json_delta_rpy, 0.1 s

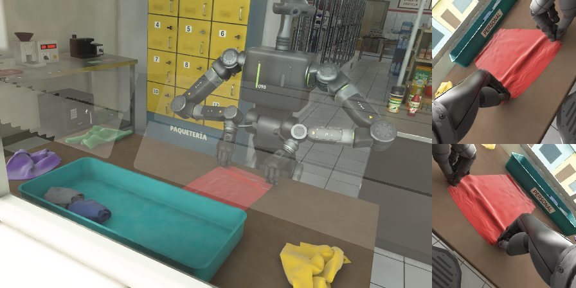R 292 -72 816, 2 1 -100, 97 24 3, 0, tips 14 38 125, 21 47 125, 2 50 125, -12 47 122, -28 49 109. L 312 127 815, 2 -2 -100, -89 45 -3, 0, tips 15 -46 125, 22 -50 126, 6 -46 125, -12 -47 122, -28 -49 109. Base. Camera 1541 459 1463, -84 -40 -38, -46 88 9

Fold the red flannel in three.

{"right": {"position": {"x": 2.4, "y": -0.5, "z": 6.3}, "rotation": {"roll": -0.3, "pitch": 0.9, "yaw": 0.1}}, "left": {"position": {"x": 2.8, "y": -0.4, "z": 6.0}, "rotation": {"roll": 0.4, "pitch": 0.8, "yaw": 0.3}}}
